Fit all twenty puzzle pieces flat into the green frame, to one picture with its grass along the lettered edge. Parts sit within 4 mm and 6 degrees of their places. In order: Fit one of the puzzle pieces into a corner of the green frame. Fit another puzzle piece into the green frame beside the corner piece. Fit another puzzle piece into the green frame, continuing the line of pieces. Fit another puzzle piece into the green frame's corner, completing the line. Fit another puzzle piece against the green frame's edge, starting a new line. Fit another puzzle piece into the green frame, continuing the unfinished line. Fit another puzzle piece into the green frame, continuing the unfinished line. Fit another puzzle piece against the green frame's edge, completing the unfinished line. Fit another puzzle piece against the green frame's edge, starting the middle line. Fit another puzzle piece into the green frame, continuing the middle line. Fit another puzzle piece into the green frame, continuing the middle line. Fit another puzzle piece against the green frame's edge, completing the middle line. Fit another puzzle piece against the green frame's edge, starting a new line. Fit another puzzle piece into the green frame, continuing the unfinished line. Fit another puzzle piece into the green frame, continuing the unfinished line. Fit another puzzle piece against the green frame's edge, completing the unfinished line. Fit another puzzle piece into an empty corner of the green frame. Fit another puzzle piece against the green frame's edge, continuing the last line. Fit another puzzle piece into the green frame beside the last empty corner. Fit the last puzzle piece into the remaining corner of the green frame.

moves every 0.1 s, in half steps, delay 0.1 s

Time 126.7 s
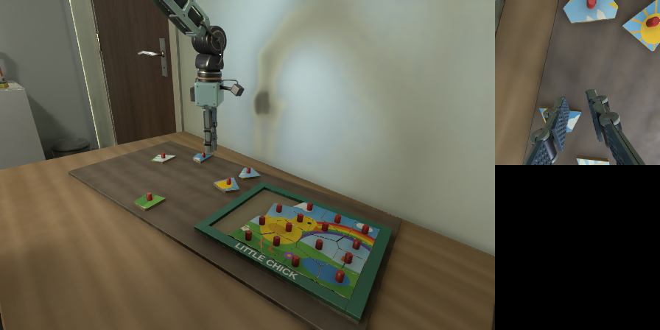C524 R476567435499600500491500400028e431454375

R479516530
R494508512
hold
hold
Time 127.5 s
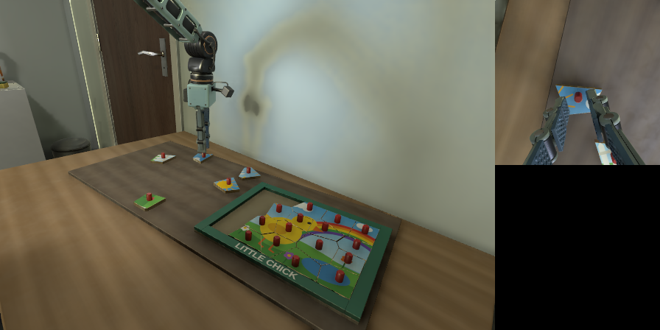C524 R472570441499600500491500400028e430458376

R500514500
R502508499
R500506500500500500472
hold
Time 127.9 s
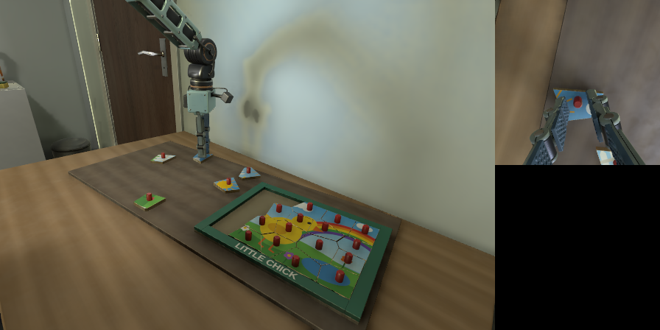C524 R472574441500600500490500401028e431461377

hold
hold
hold
hold
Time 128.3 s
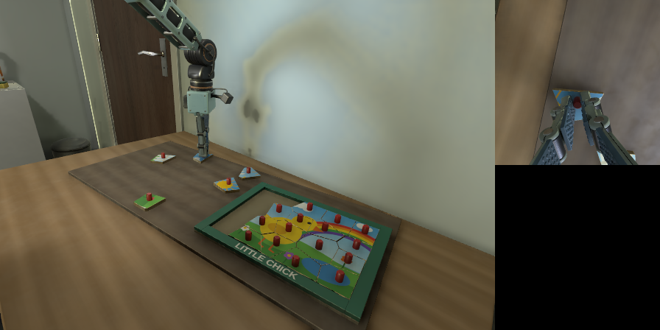C524 R472574441500600500490500401011e430461377

R500496500
R500476500
R503456498500498500500
R514452485500490500500
